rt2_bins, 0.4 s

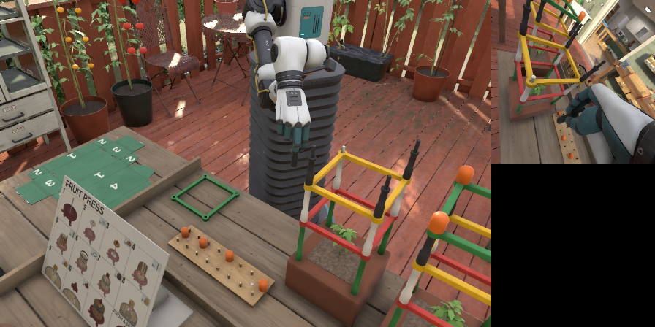R 609 -296 376, 2 -1 -100, 97 -22 2, 5, tips 15 37 124, 23 57 126, 6 57 125, -10 42 56, -22 42 51. Base. Camera 1276 -650 869, -76 26 -59, 32 95 0

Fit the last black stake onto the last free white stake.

0 151 179 181 128 127 128 255 128 128 128 128 128 128 128 128 128 128 128 128 128 128 128 128 128 128
